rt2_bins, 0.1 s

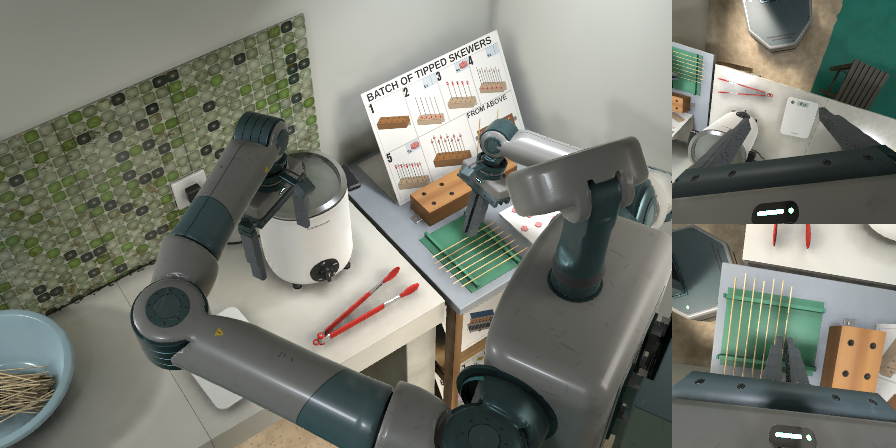R 430 -536 44, 11 24 -97, 91 -42 0, 7. L 577 -38 411, 0 0 -100, 0 100 0, 128. Base. Camera -92 690 1518, 41 -54 -74, -85 -53 -8

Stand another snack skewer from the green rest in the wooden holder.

0 128 128 125 128 128 128 238 128 128 128 128 128 128 0 128 128 128
